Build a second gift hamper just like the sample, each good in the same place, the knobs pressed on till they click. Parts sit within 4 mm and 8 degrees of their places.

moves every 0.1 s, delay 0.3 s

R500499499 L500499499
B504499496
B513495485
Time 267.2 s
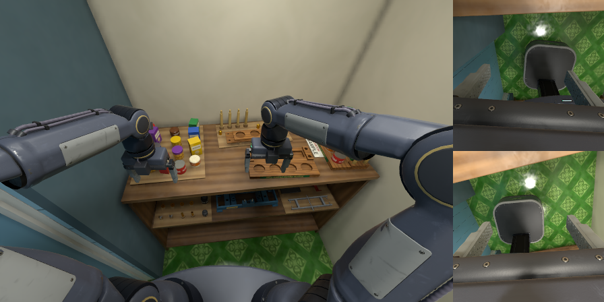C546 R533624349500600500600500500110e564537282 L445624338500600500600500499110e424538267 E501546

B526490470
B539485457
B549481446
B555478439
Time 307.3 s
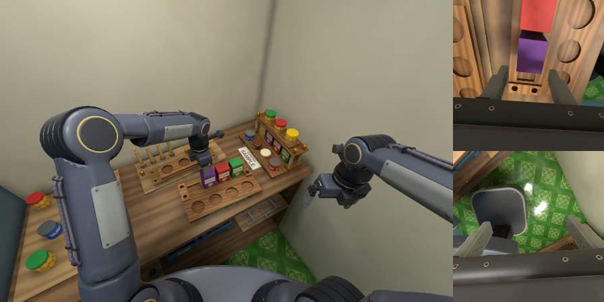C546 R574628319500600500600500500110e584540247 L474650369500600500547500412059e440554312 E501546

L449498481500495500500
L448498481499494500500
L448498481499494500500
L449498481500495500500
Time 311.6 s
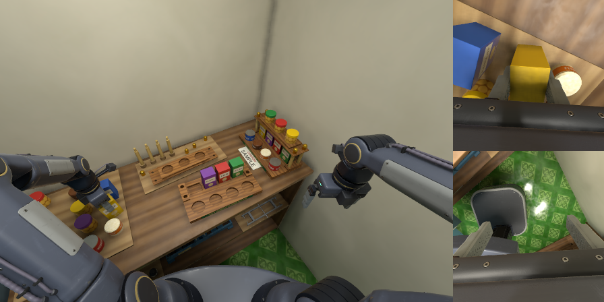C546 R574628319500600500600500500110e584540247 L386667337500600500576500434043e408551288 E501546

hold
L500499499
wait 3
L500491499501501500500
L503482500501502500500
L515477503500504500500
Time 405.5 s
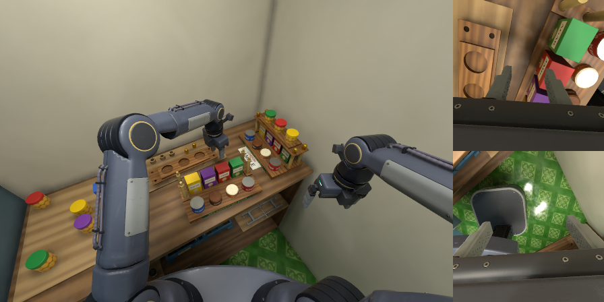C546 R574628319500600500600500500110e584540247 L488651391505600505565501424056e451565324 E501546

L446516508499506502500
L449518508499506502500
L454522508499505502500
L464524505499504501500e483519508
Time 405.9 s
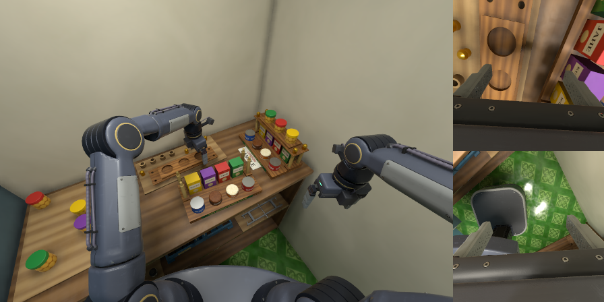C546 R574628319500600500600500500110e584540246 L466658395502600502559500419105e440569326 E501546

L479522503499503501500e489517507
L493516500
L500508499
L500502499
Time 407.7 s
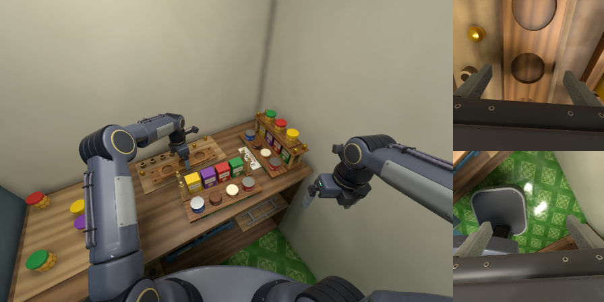C546 R574628319500600500600500500110e584540246 L448671398500600500552500415105e431578329 E501546

L500517499
L500514499
L500507499
hold
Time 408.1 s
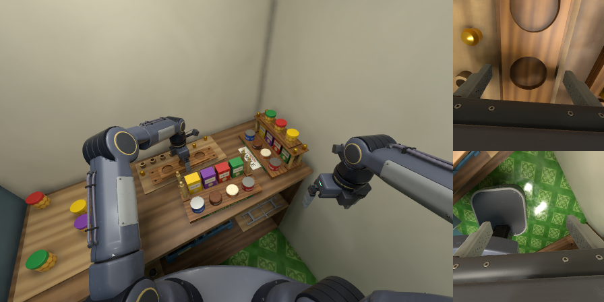C546 R574628319500600500600500500110e584540246 L448676399500600500551500414105e431581331 E501546

hold
L500500499500500500460
L500500499500500500460
L500499499500500500460
hold
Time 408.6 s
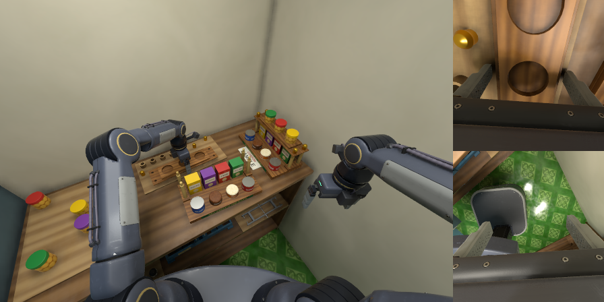C546 R574628319500600500600500500110e584540246 L448679398500600500552500414105e432583332 E501546

hold
L500499499500500500460
L500500499500500500490
L500500499500500500490
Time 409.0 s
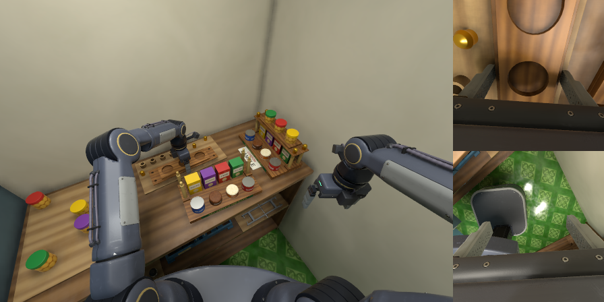C546 R574628319500600500600500500110e584540246 L448679398500600500552500414090e432583332 E501546

L500500499500500500490
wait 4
L499492499
L499482499
L500467500501501500500
L501455499
L503448498500502500500
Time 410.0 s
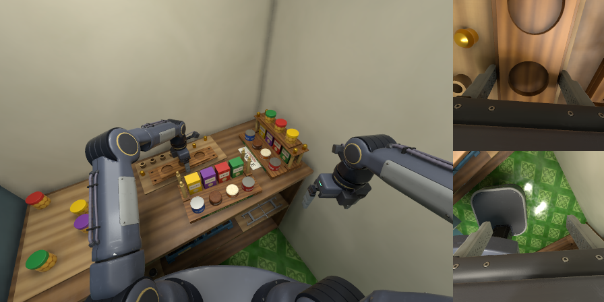C546 R574628319500600500600500500110e584540246 L448678398500600499552500414089e432582331 E501546

L506448495
L516453490500502500500
L526460483500502500500
L536470477500503500500
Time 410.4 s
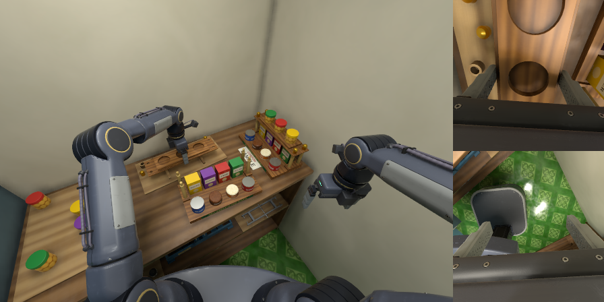C546 R574628319500600500600500500110e584540246 L449660398500600500550500413089e432574327 E501546

L540480475
L543487474499502500500
L544488473499502500500
L543488472500502500500
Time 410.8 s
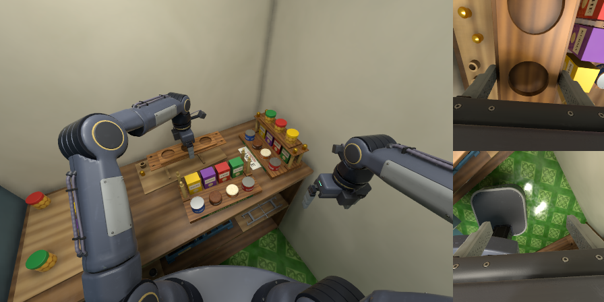C546 R574628319500600500600500500110e584540247 L460645391500600500547500412089e435564321 E501546

L542490473500502499500
L536500477500502499500
L527511483500502500500
L514518490
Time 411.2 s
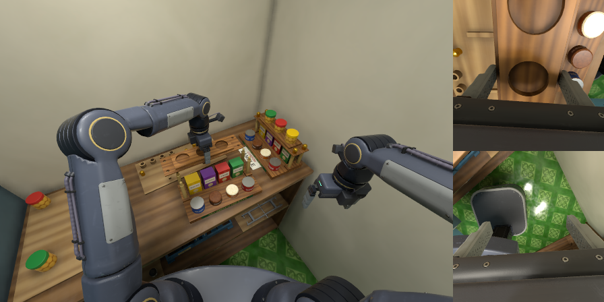C546 R574628319500600500600500500110e584540247 L479640380500600500545500411089e441558316 E501546

L505516496500501500500
L499510499
hold
hold
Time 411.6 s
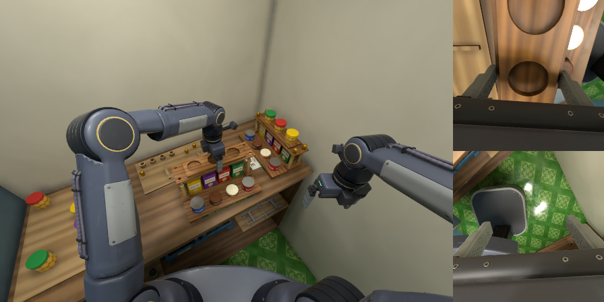C546 R574628319500600500600500500110e584540247 L488645374500600500543500410089e446556316 E501546

hold
L500499499
L500501499
L499502499
L499503499
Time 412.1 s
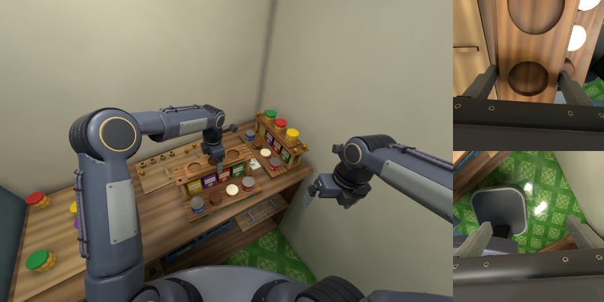C546 R574628319500600500600500500110e584540247 L488647375500600500542500409089e446557316 E501546

L499504499
L500505499
L500505499
L499505499
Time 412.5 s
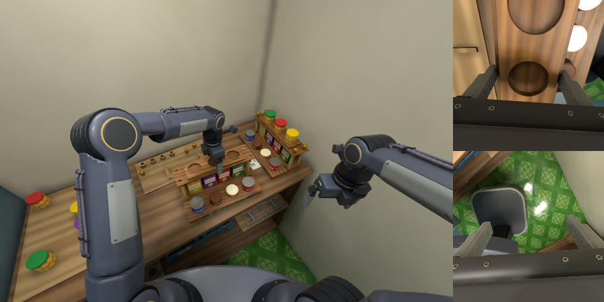C546 R574628319500600500600500500110e584540247 L488649375500600500542500409089e446558317 E501546

L499504499
L499504499
L500505499
hold
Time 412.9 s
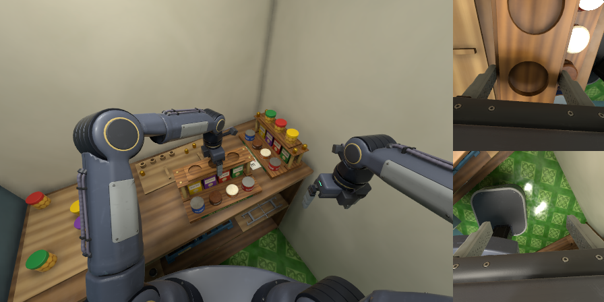C546 R574628319500600500600500500110e584540247 L488652375500600500543500409089e446559318 E501546

hold
hold
hold
L499500499500500500510
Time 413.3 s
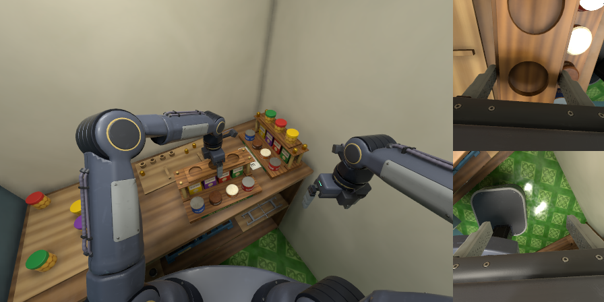C546 R574628319500600500600500500110e584540247 L488653375500600500542500409089e446559318 E501546

L499500499500500500509
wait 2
L500499499
L500492499
L499483499
L494470500500498500500
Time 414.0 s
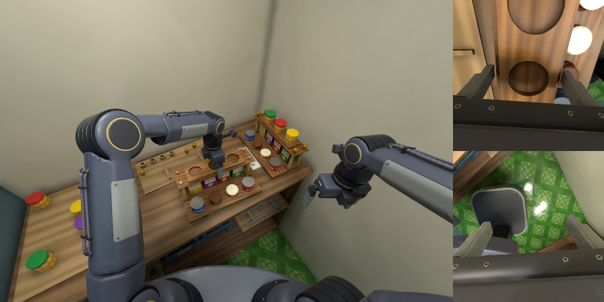C546 R574628319500600500600500500110e584540247 L488654375500600500543500409098e446559319 E501546

L487462500500496500500
L471469502500494499500
L454489504500493500460
L443503506500493500460
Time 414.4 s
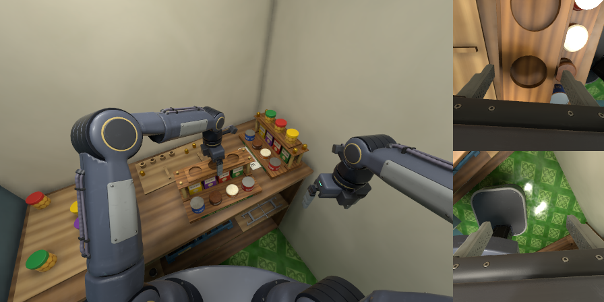C546 R574628319500600500600500500110e584540247 L487647375500600500543500410098e445557316 E501546

L442506506500494500460
L440506506500494500460
L442506506500494500462
L442506506500494500500
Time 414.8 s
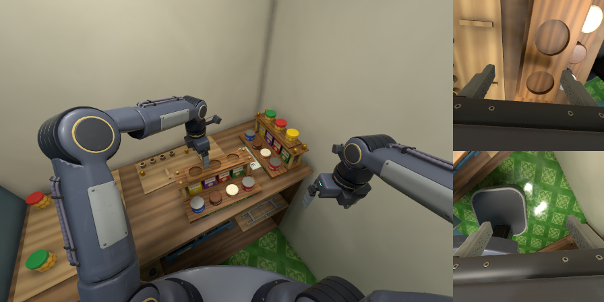C546 R574628319500600500600500500110e584540247 L471640376500600500551500414090e437554311 E501546

L442506506500493500500e477507498
L443505506500493500500e478509499
L443505506500494501500
L442507506500494501500
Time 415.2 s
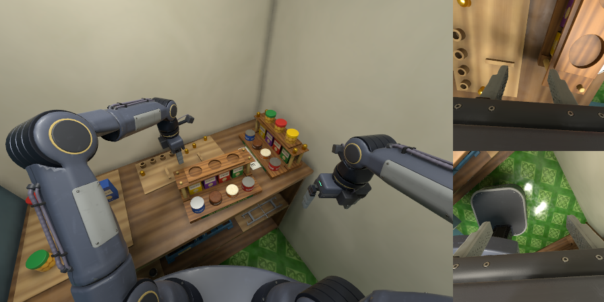C546 R574628319500600500600500500110e584540247 L447643379500600500559499419054e428555309 E501546

L443510506500494500500
L448518505501494500500
L451528504501493500500
L464538503500494501500
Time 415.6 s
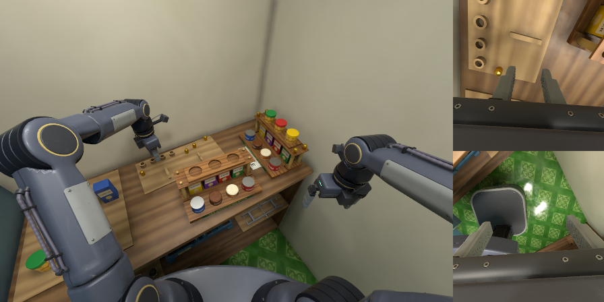C546 R574628319500600500600500500110e584540247 L423646382500600499566499425037e419559309 E501546

L476545502500494501500
L488540501501495500500
L495530500501496500500
L500516499
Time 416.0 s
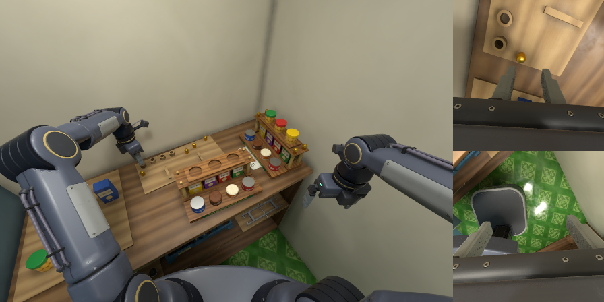C546 R574628319500600500600500500110e584540247 L403657384500600499573499431037e412567313 E501546

L501506499
hold
hold
L501501500
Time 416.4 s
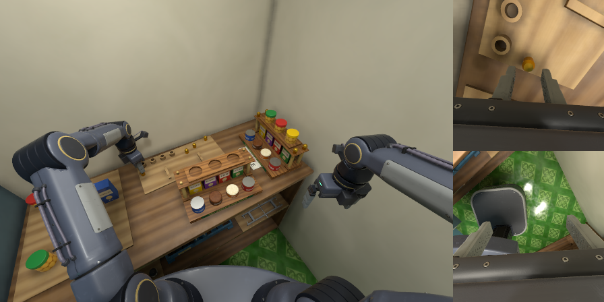C546 R574628319500600500600500500110e584540246 L400671385500600500576500435037e410574317 E501546

L501504500
L501511499
L500517499
L500517499
L500513499
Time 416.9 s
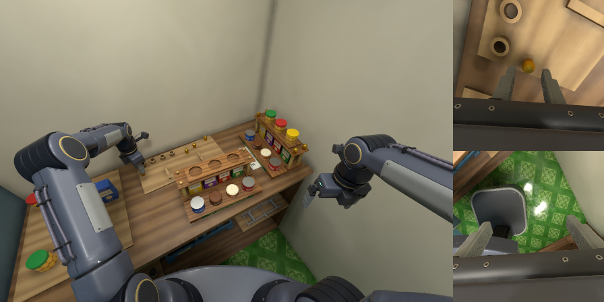C546 R574628319500600500600500500110e584540247 L400672385500600500576500435037e410574317 E501546

L500507499
hold
hold
L500499499500500500462
